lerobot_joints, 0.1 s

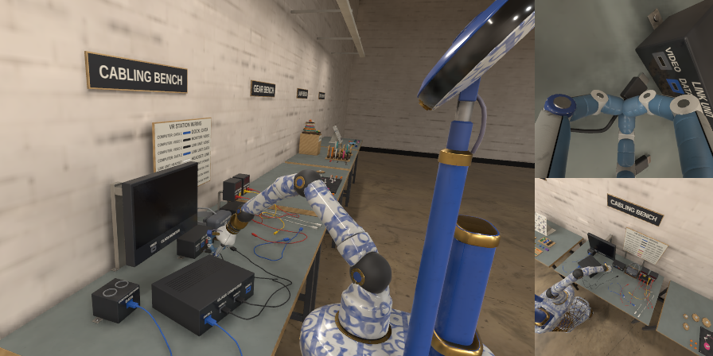R joints 38 51 16 81 12 17 23, 691 -267 43, 58 -4 -81, 34 -90 29, 0, tips 0 -8 134, 5 3 132, -6 7 135. Torso joints 530. Base. Camera 91 878 702, 30 -92 -24, -94 -32 6
{"j1.pos": 38.0, "j2.pos": 50.6, "j3.pos": 15.8, "j4.pos": 81.3, "j5.pos": 12.0, "j6.pos": 17.2, "j7.pos": 22.8, "grip.pos": 0, "thumb_x.pos": 0.0, "thumb_y.pos": -7.6, "thumb_z.pos": 133.8, "index_x.pos": 5.3, "index_y.pos": 3.4, "index_z.pos": 131.6, "middle_x.pos": -6.2, "middle_y.pos": 7.2, "middle_z.pos": 135.0, "t1.pos": 529.6, "forward.pos": 0.0, "left.pos": 0.0, "turn_left.pos": 0.0}

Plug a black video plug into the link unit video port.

{"j1.pos": 38.2, "j2.pos": 51.6, "j3.pos": 16.6, "j4.pos": 80.5, "j5.pos": 13.3, "j6.pos": 15.7, "j7.pos": 23.7, "grip.pos": 19, "thumb_x.pos": 0.0, "thumb_y.pos": 15.9, "thumb_z.pos": 111.6, "index_x.pos": -20.0, "index_y.pos": -11.7, "index_z.pos": 102.0, "middle_x.pos": 21.3, "middle_y.pos": -12.2, "middle_z.pos": 98.4, "t1.pos": 529.5, "forward.pos": 0.0, "left.pos": 0.0, "turn_left.pos": 0.0}
